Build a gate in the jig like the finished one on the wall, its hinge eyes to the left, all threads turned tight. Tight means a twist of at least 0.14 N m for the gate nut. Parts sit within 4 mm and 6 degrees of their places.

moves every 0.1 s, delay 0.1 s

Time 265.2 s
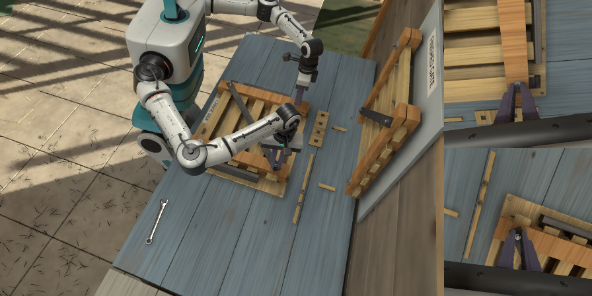C555 R548739397500600499403501525012e479682368 L579739477500600500537500593012e546674544

R499501501500523500500 L500500500499523500500
R499501501500521500500 L500500500499521500500
R500501501501515501500 L500500500500515500500
R500500501501508501500 L500500500500508500500
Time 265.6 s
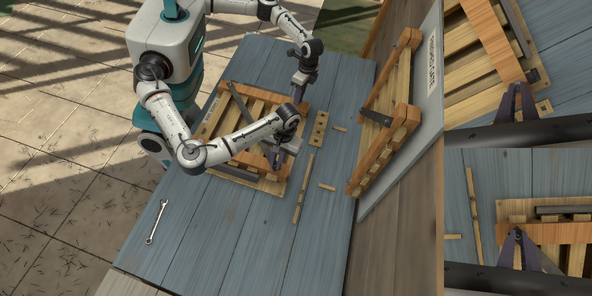C555 R548739398500600499416501554012e479682368 L579739477500600500564500577012e546673544

hold
hold
R499501501500501500511 L500500500500502500511
hold
hold
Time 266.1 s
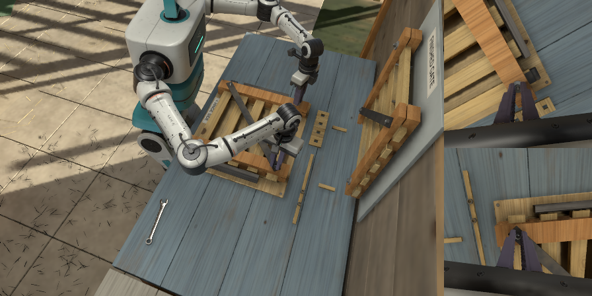C555 R548739398500600500418500557012e480682369 L579739477500600500567500574012e546673544

hold
hold
hold
hold
hold
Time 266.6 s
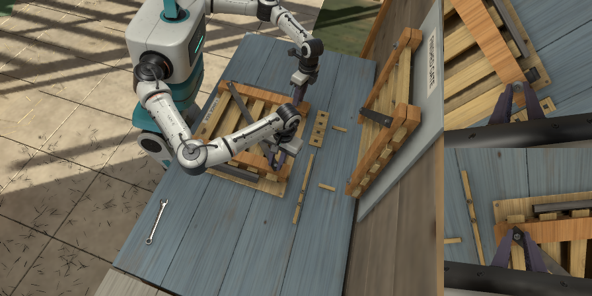C555 R548739398500600500418500558023e480683369 L579739477500600500568500573023e546673544

R501489499 L500490500500499500500
R503480498500497500500 L499480502500496500500
R510482494500487500500 L496478513500489500500
R517490489500477500500 L493483524500481500500
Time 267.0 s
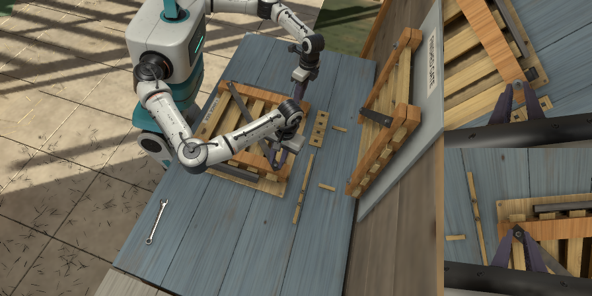C555 R549734397500600500416500554023e480681369 L579733478500600500564500577023e546671545

R516495488500472500500 L494490526500474500500
R513497490500470500500 L494497522500470501500
R511499491500469500500 L493500520500470501500
R512500492499469499500e505494503 L494500520500470501500e499499522
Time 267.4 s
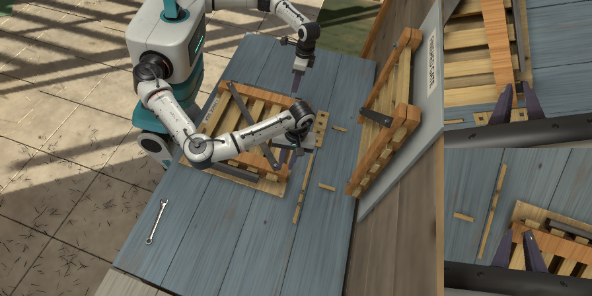C555 R555732392499600500401499514023e485679371 L576730488500600500529500596023e546670556

R512499492499469499500 L495500520500469501500
R511499491500470500500 L494499520501469500500
R512500491500470500500 L494499520501469500500
R512500492500469500500 L494500520500469501500
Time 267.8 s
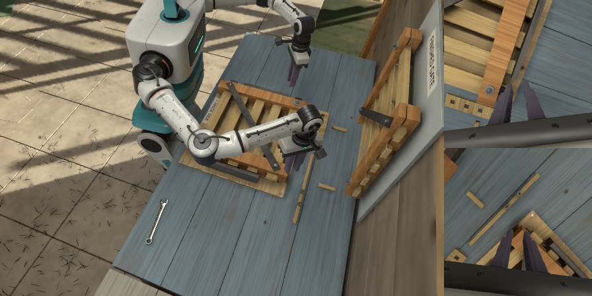C555 R560732388500600500406500467023e488677373 L573729497501600500482500598023e545671566

R511499492499469500500 L494500520500470501500
R511500492499470499500 L494500520500470500500e495498519
R512500491500470499500 L494499520500469500500e495497519
R513500491500470500500 L494499520500469501500e494499518
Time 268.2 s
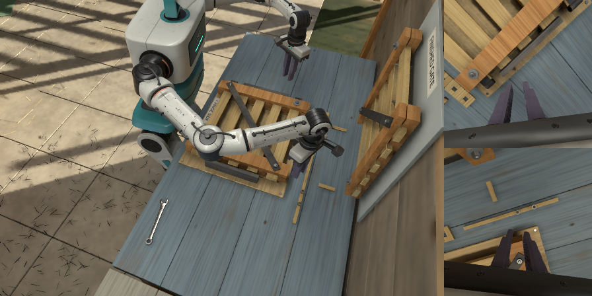C555 R566732385500600500431500428023e491676376 L571729506501600499439501579023e543671575

R516500488499472500500 L495500520501470501500
R518500487499477500500 L495500520500470501500
R512500491500487500500 L494500519500469500500
L494499520500469500500
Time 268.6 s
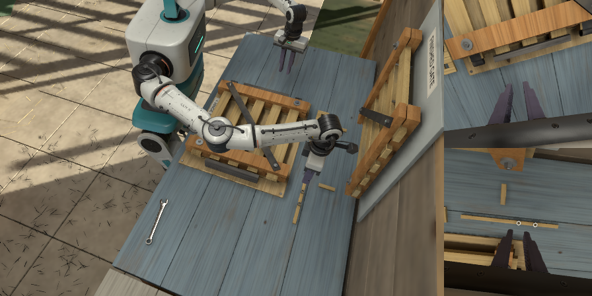C555 R572732380499600500462500407023e498674382 L568729515500600499409500542023e540671583

R500500499499499499500 L494499520500470501500
R500500500 L494500520500470501500
L494500520501469501500e491497516
L494499519501469500500e490496516
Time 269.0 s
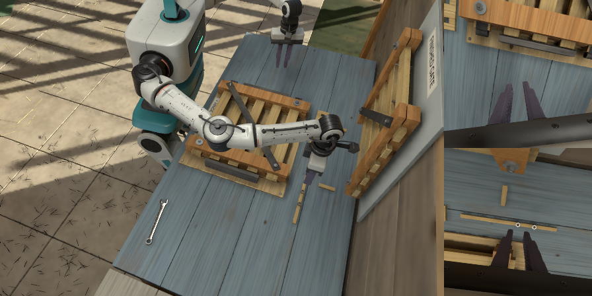C555 R573731380500600500464500407023e498673383 L566729524500600499400500497023e536672592

L494499519500470500500e489498517
L494499520500470501500
L495499520500469501500
L494500520500469500500
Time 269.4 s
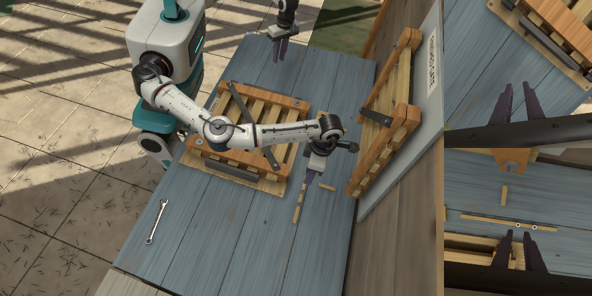C555 R573731380500600500464500407023e498673383 L563728533500600500413500451023e531671599

L494500520500470500500
L494500520500470501500
L494500520501470501500
L494499521501470500500
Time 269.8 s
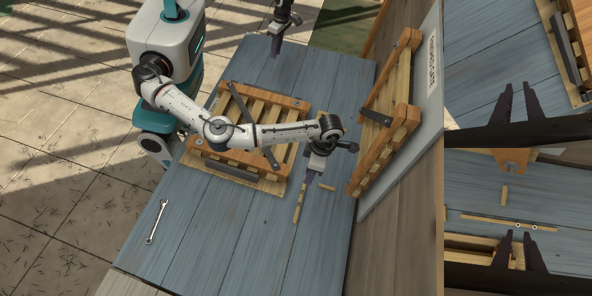C555 R573731380500600500464500407023e498673383 L560728542500600499445499417023e524671606

L493499526500475500500
L491499530500482500500
L494499520500490500500
L498500506
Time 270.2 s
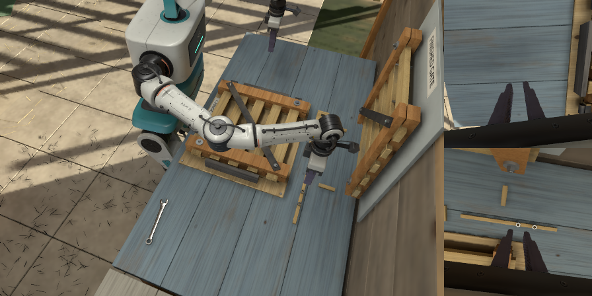C555 R573731380500600500464500407023e498673383 L557728553500600500476500403023e515671614

hold
hold
R500506500500500500503
R500513500
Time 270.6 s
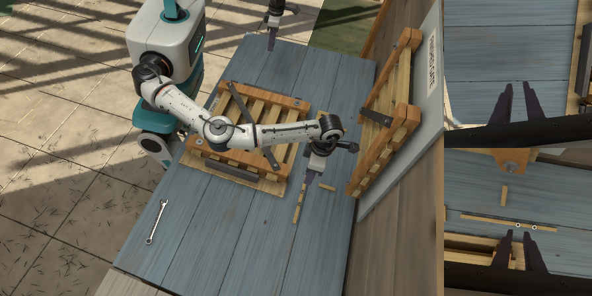C555 R573732380500600500464500407023e498673383 L557728554500600500476500403023e514671615

R501520499
R501525499
R500533500e499511500
R500537500
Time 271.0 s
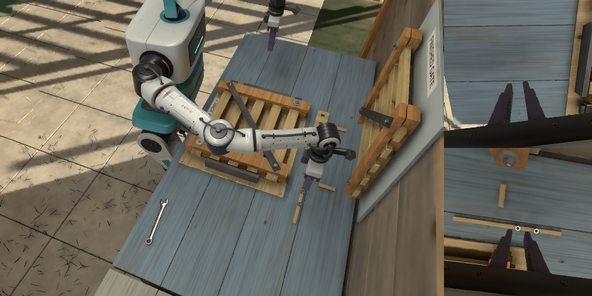C555 R573742379500600500464500407026e498677383 L557728554500600500476500403023e514671615

R500532499501501500500
R500523500
R500511500500500500500
hold
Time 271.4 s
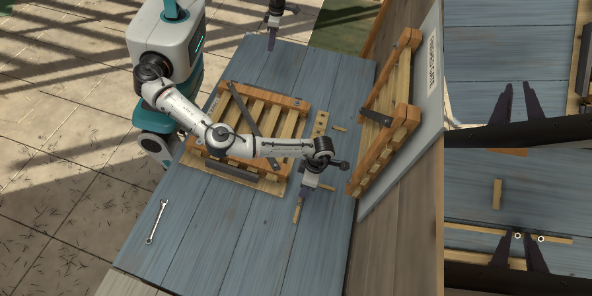C555 R573754379500600501463500407026e498683384 L557728554500600500476500403023e514671615

R500500500
hold
R500500500500500500474
hold
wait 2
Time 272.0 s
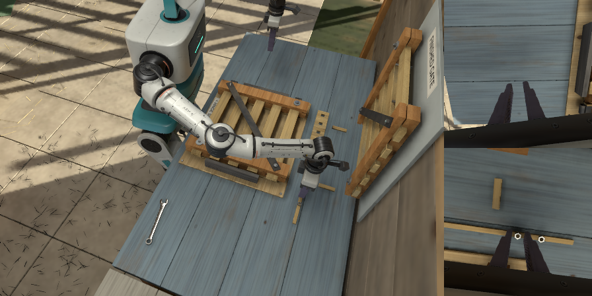C555 R573755379500600500464500407026e498683384 L557728554500600500476500403023e514671615

hold
hold
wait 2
R500490500
R499478502500499500500
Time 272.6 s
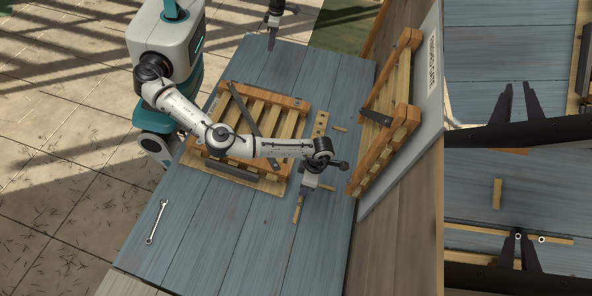C555 R573754379500600500464500407012e498683384 L557728554500600500476500403023e514671615

R496468509500496500500
R492464518500492500500
R486468529500490500500
R482478538500488501500
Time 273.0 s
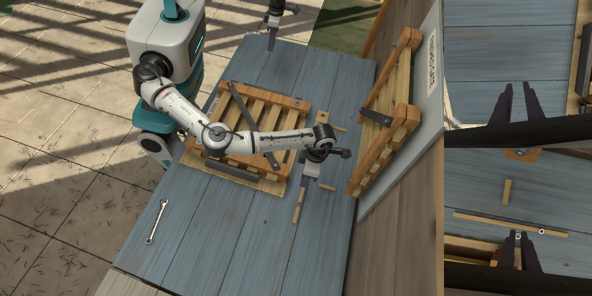C555 R571742384500600500470500405012e496679381 L557728554500600500476500403023e514671615

R480488544500487501500e493496493
R479495547501488501500
R478499547501488501500
R478501547501487501500
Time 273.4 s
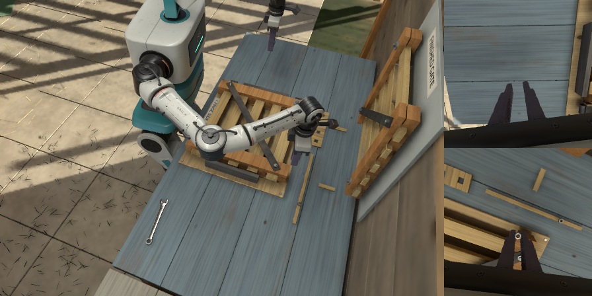C555 R563735402501600499488499401012e492677377 L557728554500600500476500403023e514671615

R479501547501487501500
R479501547501488501500
R479501547501488501500
R479500547501487501500
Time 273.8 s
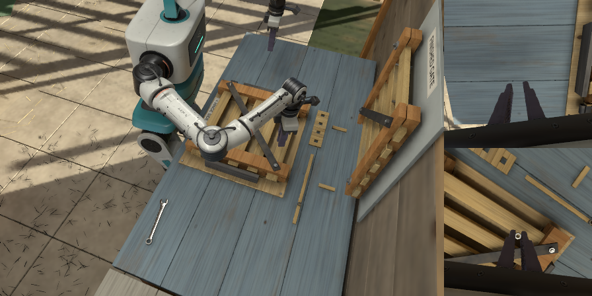C555 R555735420500600499505499400012e494679379 L557728554500600500476500403023e514671615

R479500547500487500500e513501514
R479500547500487500500e514498515
R479500547501488500500
R479501546501488501500
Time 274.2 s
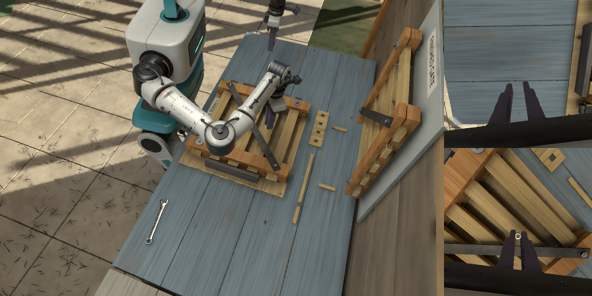C555 R544735444501600499527499404012e499680385 L557728554500600500476500403023e514671615

R479501546500487501500
R478500547500487500500
R479500547500488500500
R479500547501488500500e517489531
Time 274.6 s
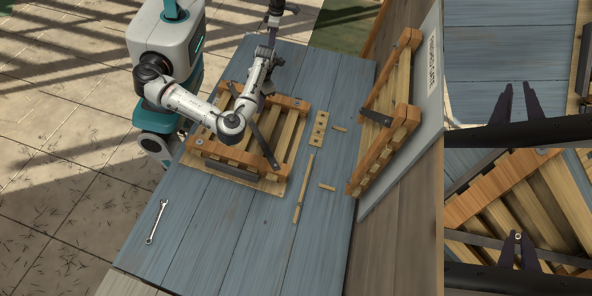C555 R534735465500600499545499411012e507681396 L557728554500600500476500403023e514671615

R479500546501488500500e516485533
R479499546501487500500e514494536
R479500547501487501500e512500540
R480500546500488501500e510499542
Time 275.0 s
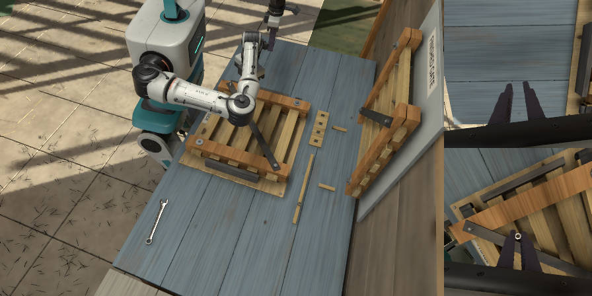C555 R525735485501600500562499421012e515677412 L557728554500600500476500403023e514671615

R481500542500492500500e507499539
R484500535501495500500e504498533
R491500520e501501518
Re500502505
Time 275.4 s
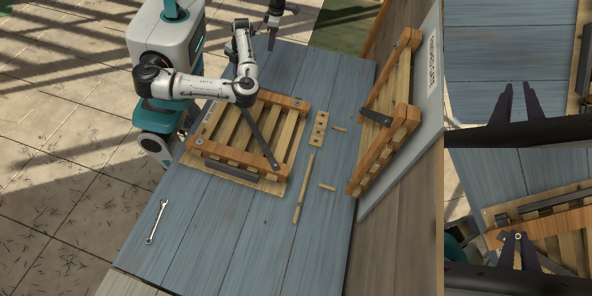C555 R516735504500600499572500430012e518676430 L557728554500600500476500403023e514671615

hold
hold
hold
R500500500
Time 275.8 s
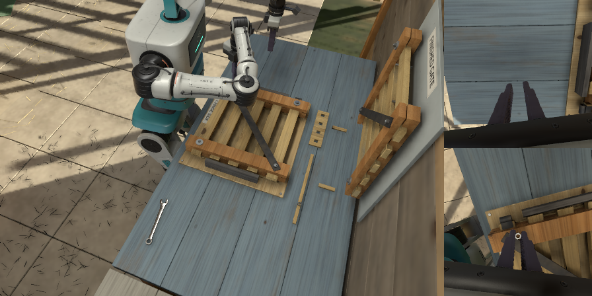C555 R516735505500600500572500430012e518677431 L557728554500600500476500403023e514671615

R496500499
R488501498
R484502497
R486502498
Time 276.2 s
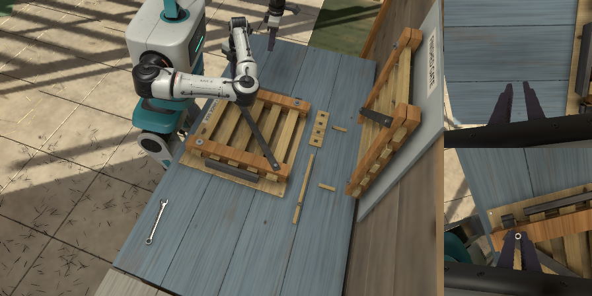C555 R513735505500600500572500430012e518677430 L557728554500600500476500403023e514671615

R491502499
R496501499
hold
hold
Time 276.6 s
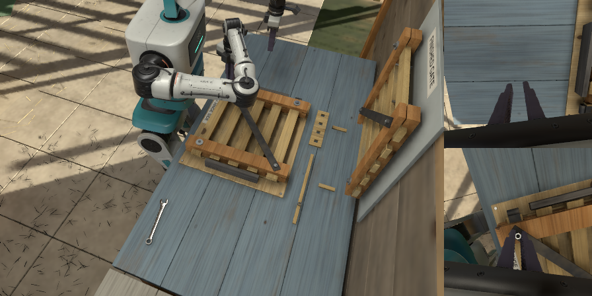C555 R509736504500600500572500430012e518678430 L557728554500600500476500403023e514671615

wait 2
R500501500
R500503500
R500504500
R500505500
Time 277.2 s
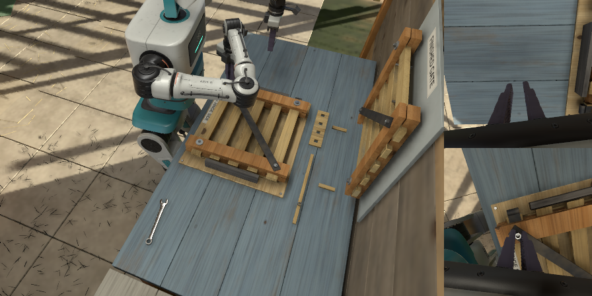C555 R509736504500600500572500430012e518678430 L557728554500600500476500403023e514671615

R500504500
R500502500500500499500
R500500500500500500500
hold
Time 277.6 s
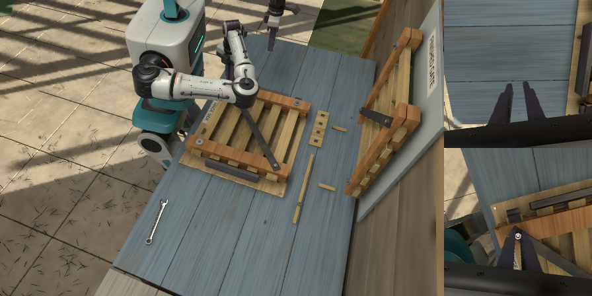C555 R509738504500600500572500430012e518679430 L557728554500600500476500403023e514671615

hold
hold
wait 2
R500500500500500499510
hold
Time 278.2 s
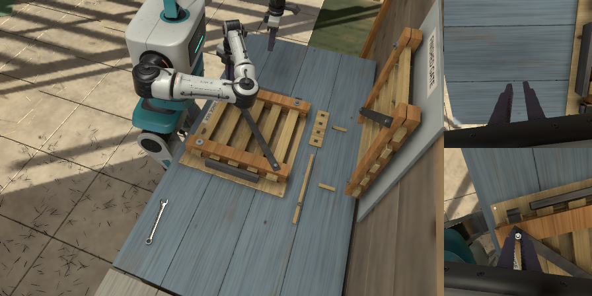C555 R509738504500600500572500430012e518679430 L557728554500600500476500403023e514671615

hold
hold
hold
hold
R501491498500500500504
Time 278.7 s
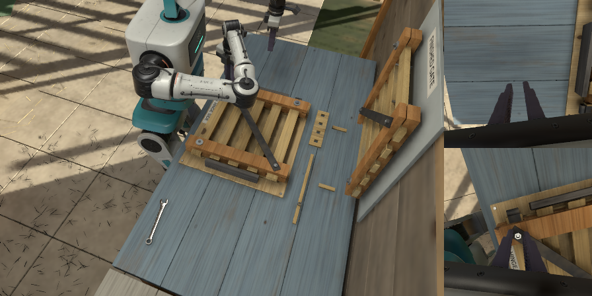C555 R509738504500600500572500430022e518679430 L557728554500600500476500403023e514671615

R503483493500499500500
R510485478500497500500
R516491463500495500500
R519495454500493501500
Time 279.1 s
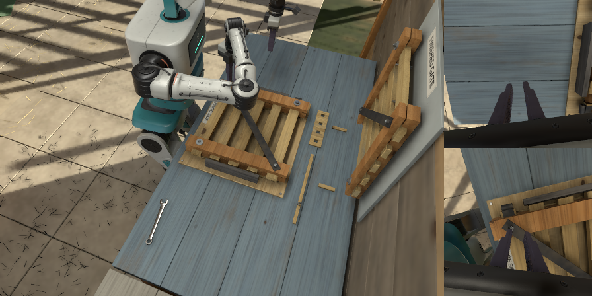C555 R512732497501600500574500433026e518676425 L557728554500600500476500403023e514671615

R520498452499491501500
R521500453499490500500
R521500453500490500500
R521500452500490500500
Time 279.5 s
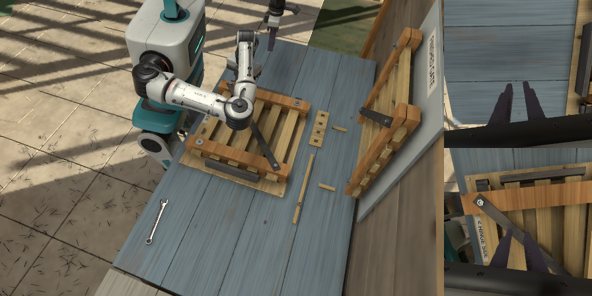C555 R520731479500600500582500442026e512676405 L557728554500600500476500403023e514671615

R521500452499490500500
R521500452499490499500
R521500452499490499500
R521500452499490500500
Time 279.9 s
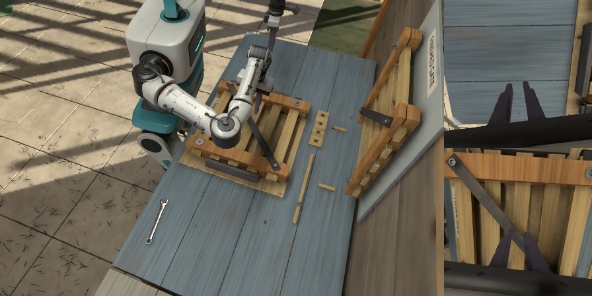C555 R531731455500600501590500457026e502677388 L557728554500600500476500403023e514671615

R521499453499490500500
R520499453499490500500
R520500452500490500500e482494483
R521500452500490499500
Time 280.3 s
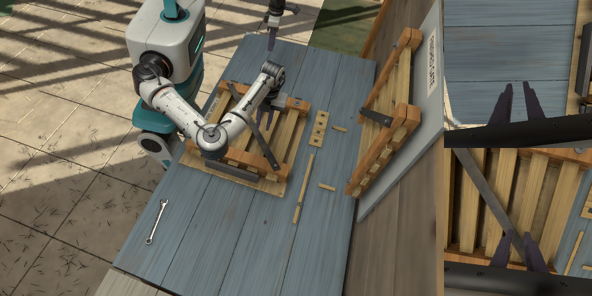C555 R540731433499600500596501471026e493676378 L557728554500600500476500403023e514671615

R521500453499490499500
R521500453499490500500
R521500452499490500500
R521500452500490499500
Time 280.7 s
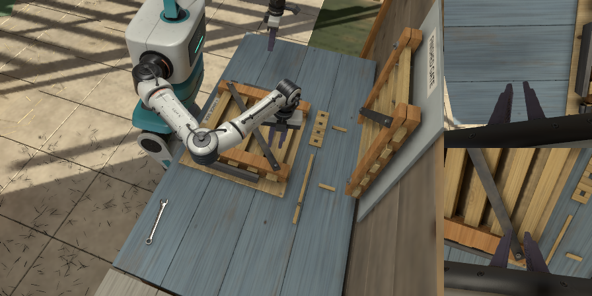C555 R549731412499600500599501486026e487675373 L557728554500600500476500403023e514671615

R521500452500490499500
R521500453499490499500
R522499453499489499500
R522499453499489499500
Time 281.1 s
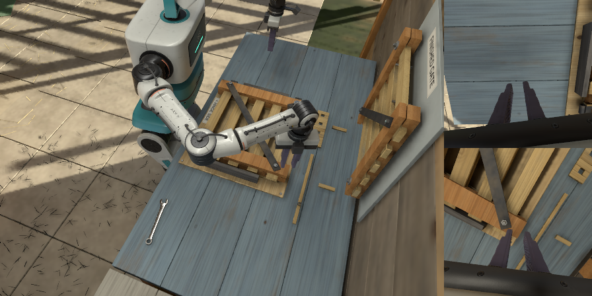C555 R558731391500600501600500502026e486674372 L557728554500600500476500403023e514671615

R521500454499490499500
R520500457499493499500
R517499464499496499500
R510499480
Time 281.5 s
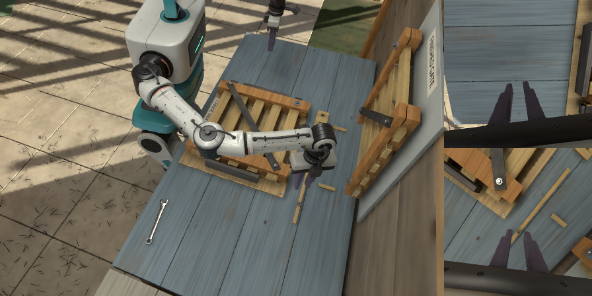C555 R566731373500600501599500513026e492673376 L557728554500600500476500403023e514671615

R504499494
hold
R501500501
hold
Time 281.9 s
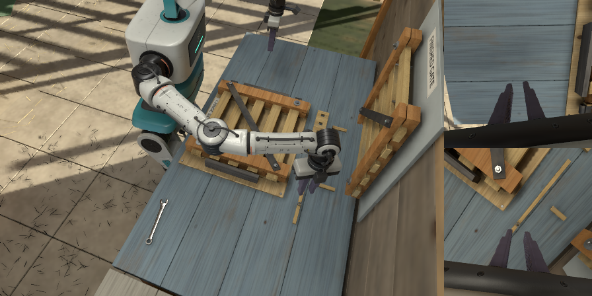C555 R568731367500600500599499515026e494672379 L557728554500600500476500403023e514671615

hold
hold
R500501501
hold
hold
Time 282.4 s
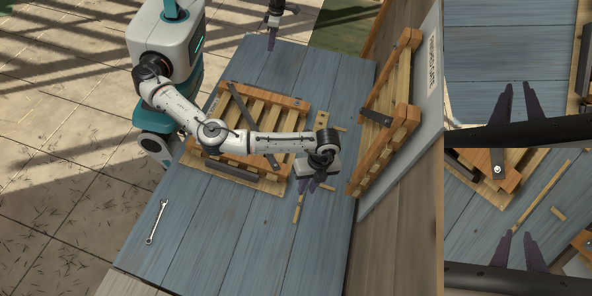C555 R569731368501600500599499515026e494672379 L557728554500600500476500403023e514671615

hold
R500517500e500504499
R500535499500500501500
R499542499
R500541500
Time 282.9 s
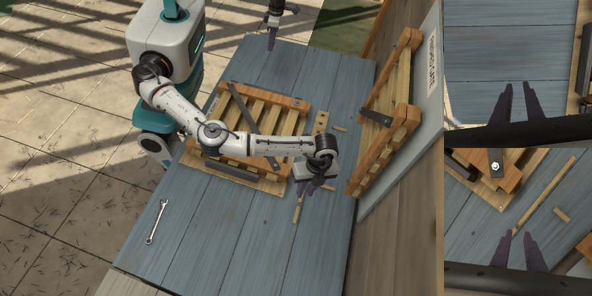C555 R568739368500600500599500515026e494674379 L557728554500600500476500403023e514671615

R500533500
R500523500
R500511500
R500503500
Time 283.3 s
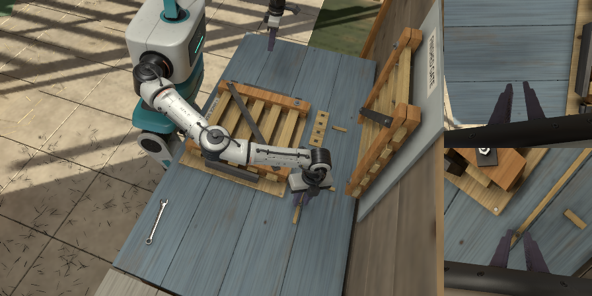C555 R568753367499600500599500515026e495681380 L557728554500600500476500403023e514671615

hold
hold
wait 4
R500499499500499500474
hold
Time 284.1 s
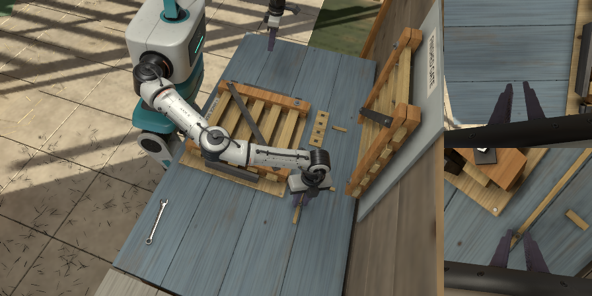C555 R568754367500600500599500515026e495682380 L557728554500600500476500403023e514671615

R500500500
hold
hold
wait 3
R500490501500499500500 L491501487500496500500
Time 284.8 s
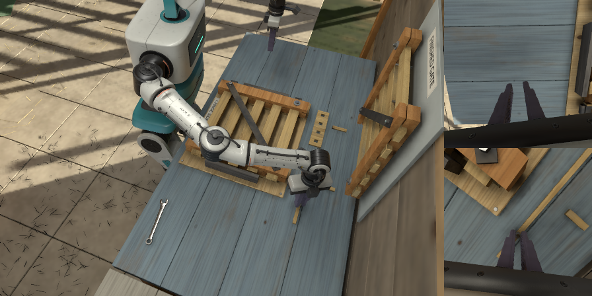C555 R568754367500600500599500516012e495682380 L557728554500600500476500403023e514671615

R499478501500497500500 L482501475500492500500
R495468503500490500500 L480501471500484500500
R491463507500482500500e490481488 L481501472500476500500
R486464513500475500500e484483485 L481502472500473500500
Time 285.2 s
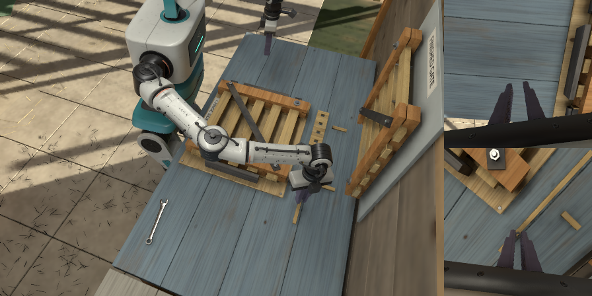C555 R567746368500600500597500523012e493678378 L551728545501600500490500401023e518671612

R479470518500471501500 L480502473500473501500
R474479521501470501500 L480501473499473501500
R471487524501470501500 L481501473499472500500
R468494527501470501500 L481501472500472500500e518497481
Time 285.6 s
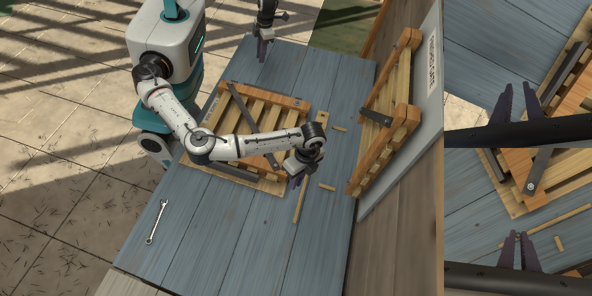C555 R559732375500600499579500561012e484673370 L542729533500600500531500405023e525672605

R468498528501470501500 L481501472500473501500
R468500527501470501500 L481501472499473501500
R468501527501470501500 L481502473499474500500
R468501527501470501500 L481502473500481500500
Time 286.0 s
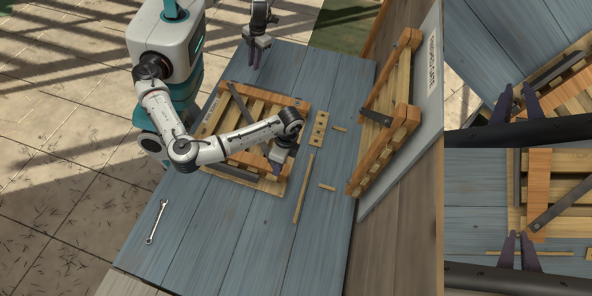C555 R545730387500600499544500590012e474673365 L534729520500600500567500426023e534671595

R468501527500470501500 L482501474500489500500
R468501528500470501500e487498495 L489501484499495500500
R468500528501470501500e487497495
R468499528501471501500e490498497 L499500500
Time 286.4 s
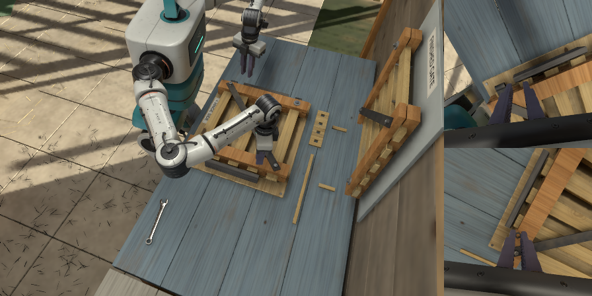C555 R531730399500600499498501600012e467673362 L527730510500600500580500440023e540671584

R468500527501471501500
R469501526501470501500
R469501527500471501500
R469500527500479501500
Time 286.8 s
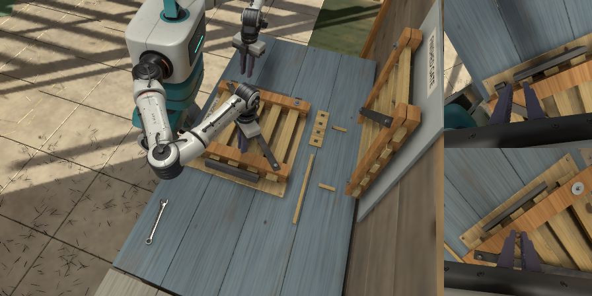C555 R516730411500600500454500589012e462673360 L526730510500600500580500440023e540671584

R472500524501487501500
R483500514
hold
R500500500500500500500
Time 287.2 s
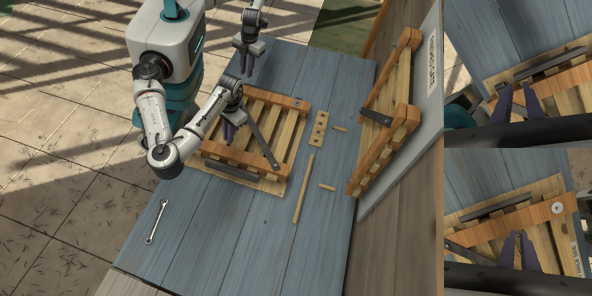C555 R505730421500600500435500576012e462673360 L526730510500600500580500440023e540671584

hold
R500500500500500500500
B499500499
B490500490
